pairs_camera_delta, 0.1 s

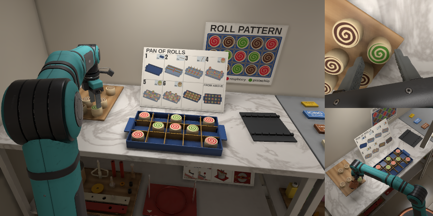R -304 -26 1037, -2 85 52, 62 42 -66, 55. Base. Camera 599, 2 -85 -52

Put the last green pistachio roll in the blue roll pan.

position x=-1 y=+8 z=+4 rotation rx=+0.0 ry=+0.0 rz=+0.1 | base forward=+0 left=+0 turn_left=+0.0
